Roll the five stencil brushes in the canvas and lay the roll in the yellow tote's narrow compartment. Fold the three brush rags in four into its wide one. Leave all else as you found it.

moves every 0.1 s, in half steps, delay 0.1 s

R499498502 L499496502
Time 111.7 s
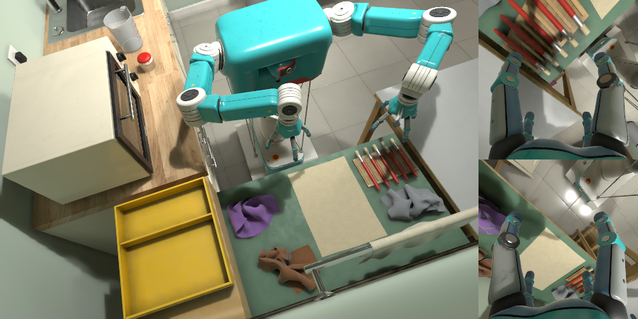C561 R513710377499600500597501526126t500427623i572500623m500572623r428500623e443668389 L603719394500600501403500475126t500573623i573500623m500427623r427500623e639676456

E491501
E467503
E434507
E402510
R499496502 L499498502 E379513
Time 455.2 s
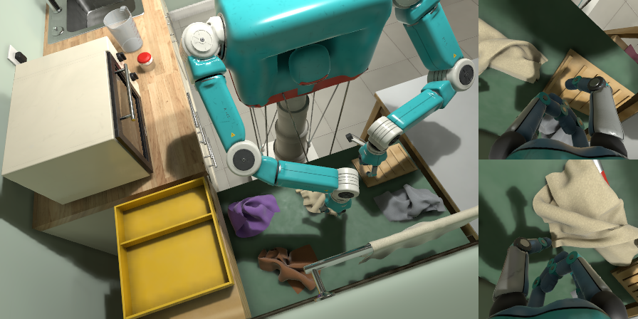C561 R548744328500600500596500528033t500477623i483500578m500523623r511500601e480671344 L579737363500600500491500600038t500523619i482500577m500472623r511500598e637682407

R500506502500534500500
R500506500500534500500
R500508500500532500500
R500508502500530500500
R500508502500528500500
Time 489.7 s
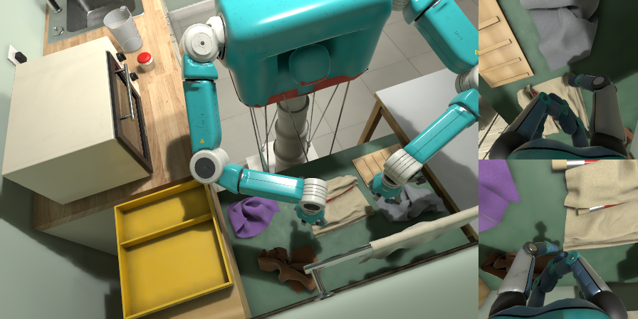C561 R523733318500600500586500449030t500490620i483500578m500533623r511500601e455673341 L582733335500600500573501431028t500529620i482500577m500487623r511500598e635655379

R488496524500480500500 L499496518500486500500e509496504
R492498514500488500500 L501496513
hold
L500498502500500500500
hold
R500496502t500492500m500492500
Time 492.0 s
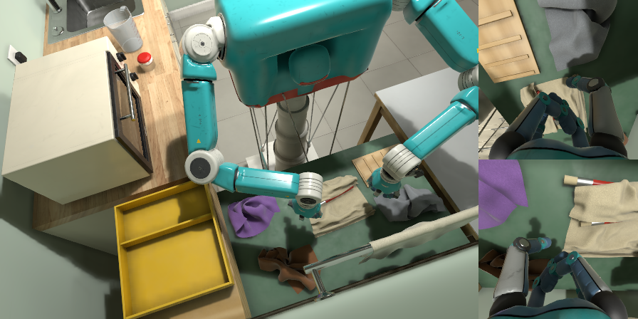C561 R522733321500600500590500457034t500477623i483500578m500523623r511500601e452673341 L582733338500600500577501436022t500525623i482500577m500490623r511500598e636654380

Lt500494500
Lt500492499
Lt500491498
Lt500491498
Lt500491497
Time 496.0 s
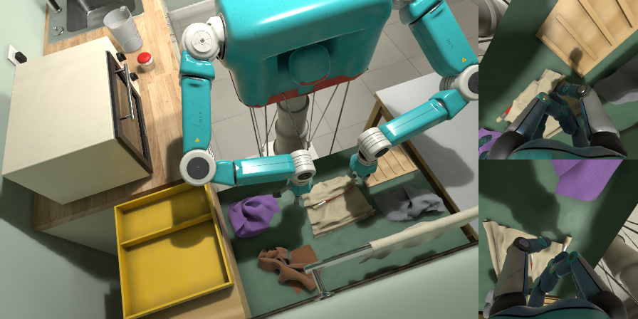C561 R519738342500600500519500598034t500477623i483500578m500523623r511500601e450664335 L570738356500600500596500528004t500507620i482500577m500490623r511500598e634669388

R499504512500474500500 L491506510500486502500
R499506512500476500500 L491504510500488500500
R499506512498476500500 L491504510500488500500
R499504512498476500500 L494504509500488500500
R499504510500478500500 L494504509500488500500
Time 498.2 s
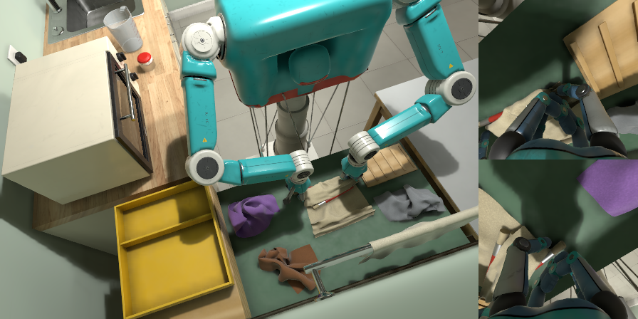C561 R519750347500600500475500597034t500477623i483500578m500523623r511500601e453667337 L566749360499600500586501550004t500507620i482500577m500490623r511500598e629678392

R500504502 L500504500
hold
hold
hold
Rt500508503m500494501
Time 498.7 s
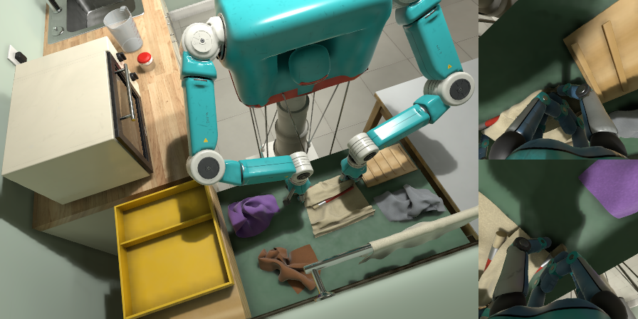C561 R519751347500600500475500597034t500477623i483500578m500523623r511500601e454668337 L566751360499600500586501550003t500507620i482500577m500490623r511500598e629678392

hold
Rt500509501m500494501
Rt500513498m500494501
Rt500515496m500493500
Rt500515495m500492498
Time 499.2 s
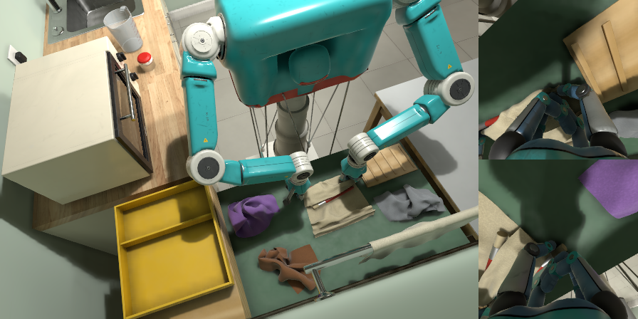C561 R519751347500600500475500597012t500491624i483500578m500516625r511500601e454668337 L566750360499600500586501550003t500507620i482500577m500490623r511500598e629678392

Rt500514493m500491498
Rt500516490m500490497
Rt500514492
Rt500511493
Rt500508495
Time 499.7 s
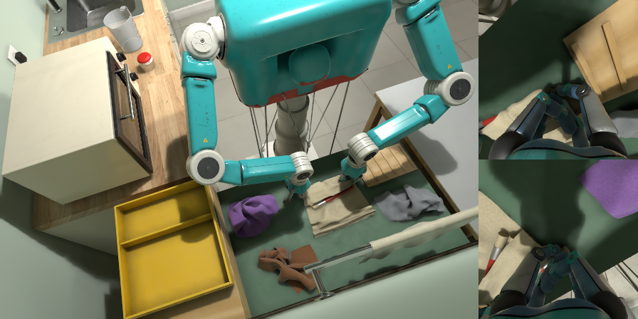C561 R519751347500600500475500597009t500496623i483500578m500518626r511500601e454667337 L566750359499600500586501550003t500507620i482500577m500490623r511500598e629678392

Rt500502498
Rt500498500
hold
hold
R494500499t500504498
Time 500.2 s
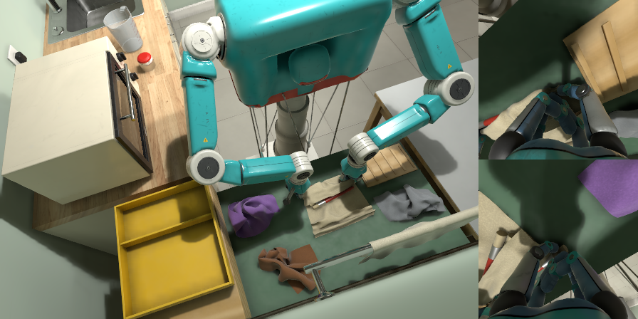C561 R519751347500600500475500597011t500490624i483500578m500514625r511500601e454668337 L566750360499600500586501550003t500507620i482500577m500490623r511500598e629678392

R488500497
R483498496
R480498497
R480496497m500492497
R478496496
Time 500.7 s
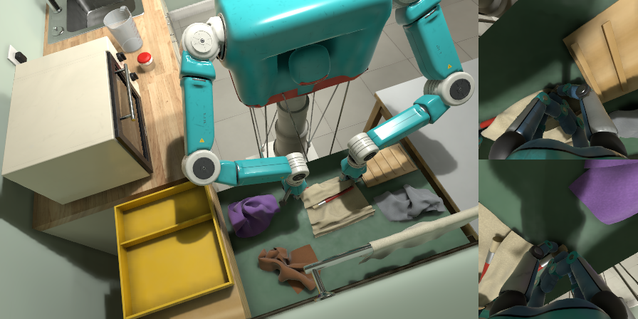C561 R515751346500600500475500597010t500490625i483500578m500514625r511500601e450667337 L566750359499600500586501550004t500507620i482500577m500490623r511500598e629678392

R476496496500502500500
R476496498500504500500
R475494500500506500500
R475494500500506500500
R475496500500506500500
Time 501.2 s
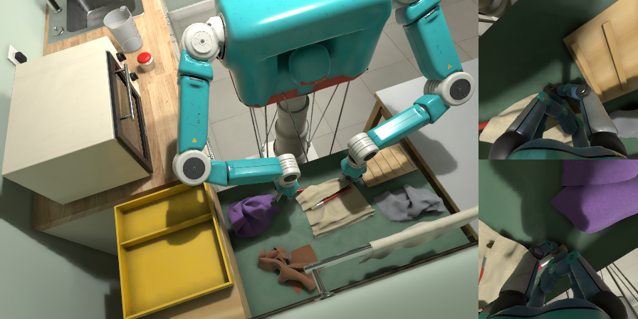C561 R508750345500600500479500598010t500490625i483500578m500514625r511500601e443665337 L566750359499600500586501550004t500507620i482500577m500490623r511500598e629678392

R479496503500506500500
R481496501500506500500
R483496502500504500500
R483498504500504500500
R484498504500504500500
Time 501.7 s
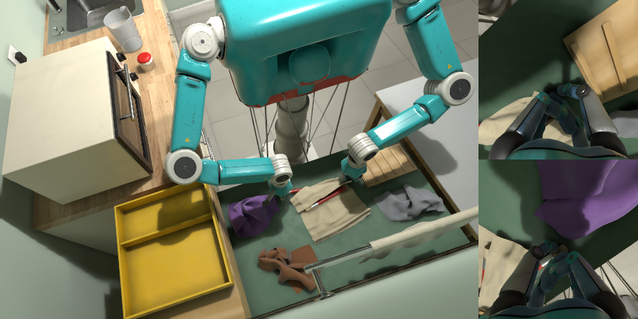C561 R503750346500600500483500599010t500490625i483500578m500513625r511500601e438664338 L566751359499600500586501550004t500507620i482500577m500490623r511500598e629678392

hold
hold
R500498500
hold
hold
hold
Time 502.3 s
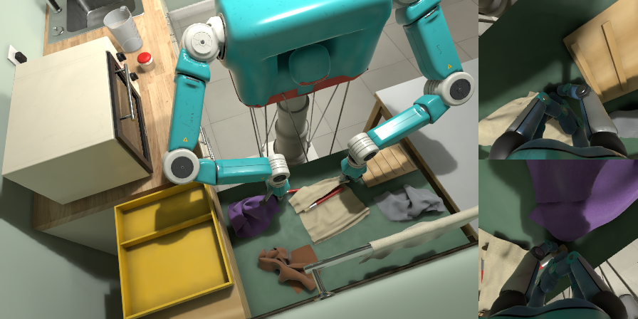C561 R502750346500600500484500599010t500490625i483500578m500513625r511500601e437664338 L566751359499600500586501550004t500507620i482500577m500490623r511500598e629678392

hold
hold
hold
hold
hold
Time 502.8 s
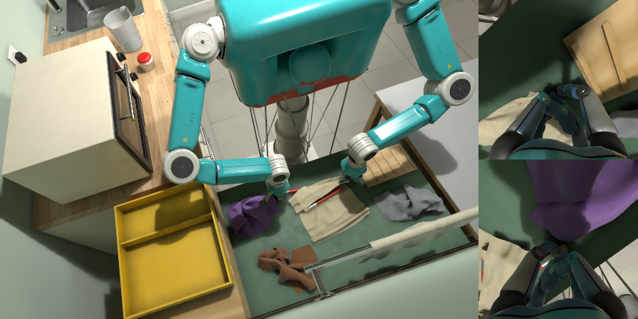C561 R502750346500600500484500599010t500490625i483500578m500514626r511500601e437664338 L566751359499600500586501550004t500507620i482500577m500490623r511500598e629678392

hold
hold
hold
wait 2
L493482502
L487468501
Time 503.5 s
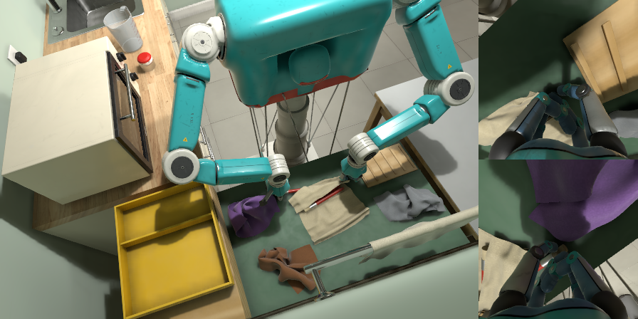C561 R502750346500600500484500599010t500490625i483500578m500514626r511500601e437664338 L566749360499600500587501550004t500507620i482500577m500490623r511500598e629678392

L484470500
L475476502500502500500
L457486499500512500500
L441496495500522500500
L439504495500528498500
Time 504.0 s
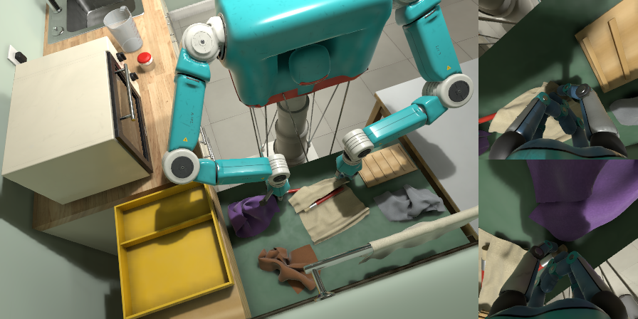C561 R502750346500600500484500599010t500490625i483500578m500514626r511500601e437664338 L556745359499600500591501542004t500507620i482500577m500490623r511500598e622677387

L447506497498528500500
L468508498498518500500
L488512499500506500500
L498514500
L500514502
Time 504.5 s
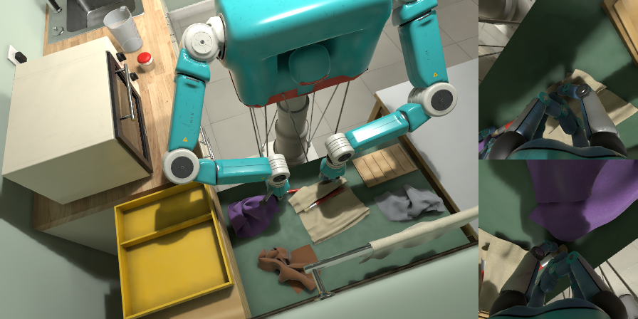C561 R502750346500600500484500599010t500490625i483500578m500514625r511500601e437664338 L548748358500600500596500530004t500507620i482500577m500490623r511500598e615678384

L500514502
L500514502
L500508502
hold
hold
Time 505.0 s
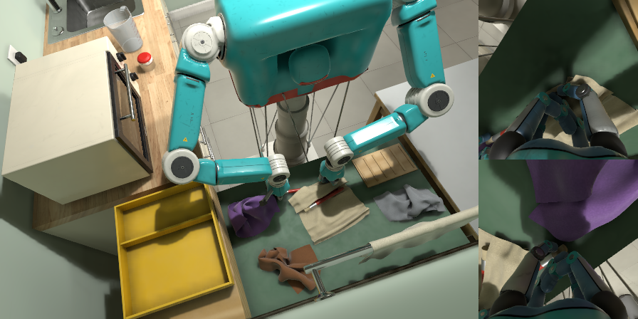C561 R502750346500600500484500599010t500490625i483500578m500514626r511500601e437664338 L548751358499600500595501530003t500507620i482500577m500491622r511500598e614679385

hold
R498496501500502500500 L501500502
R495496503500504500500 L504500501
R493496502 L506500501
R493496502500504500500 L507500504
R493496504 L507500504
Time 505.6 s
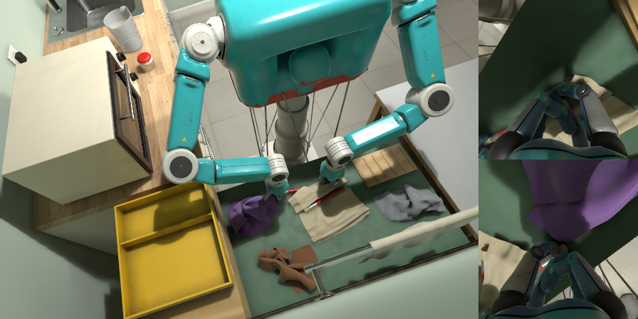C561 R501750346500600500486500599010t500490625i483500578m500514626r511500601e436664338 L549751358499600500595501530003t500507620i482500577m500491622r511500598e615679385

R493496504500504502500 L508500502
R491496504500504502500 L510500502
R491496504500504500500 L510500502e507494498
R489496503500506500500 L512500503
R489496503500506500500 L512500503
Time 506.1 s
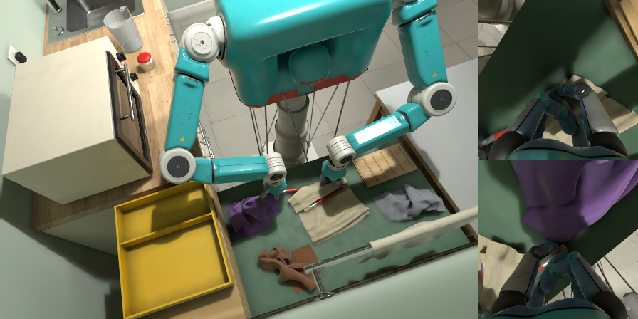C561 R498749347500600500491500600010t500490625i483500578m500514626r511500601e434664339 L551751358499600500595501530005t500507620i482500577m500489623r511500598e616678385

R489496503500506500500 L512500503
R491494504500506500500 L512502503
R489494503500506500500 L512502503
R489496503500506500500 L512502503
R491496504500506500500 L512500503
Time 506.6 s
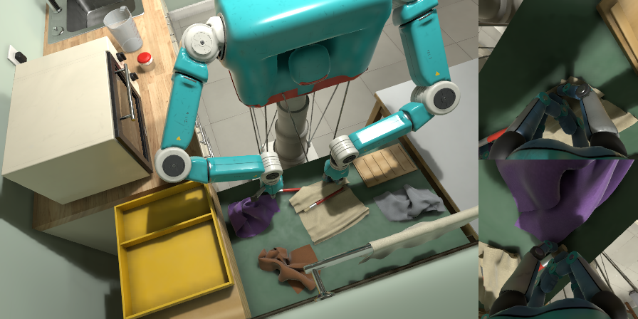C561 R496749348500600500496500600010t500490625i483500578m500514626r511500601e431664340 L552751359499600500595501530005t500507620i482500577m500488623r511500598e618678386

R491494504500506500500 L514502503
R491494504 L512502503
R491496504500504500500 L512502503
R491496504500506500500 L512502503
R493496504 L512502503
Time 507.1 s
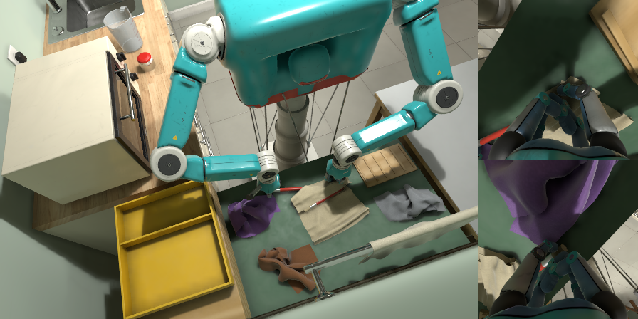C561 R493748348500600500501500600010t500490625i483500578m500514626r511500601e428663340 L554751359499600500595501530006t500507620i482500577m500488623r511500598e620678386

R493496502500504500500 L510502502
R493496502 L510502502
R495496503500504500500 L509502504
R495496503 L507500504
R498496501498502500500
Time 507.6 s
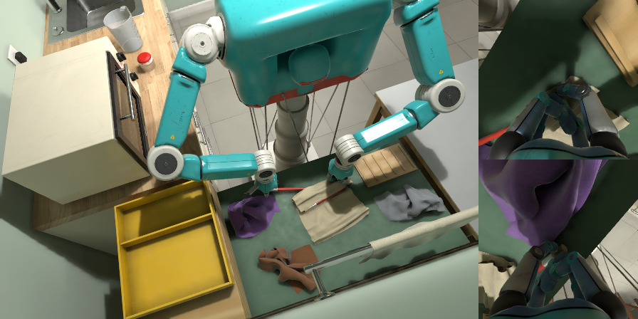C561 R491748349500600500505499600010t500490625i483500578m500514626r511500601e426663341 L556751359499600500595501530004t500507620i482500577m500489623r511500598e621678387

hold
hold
hold
hold
hold
R491498502
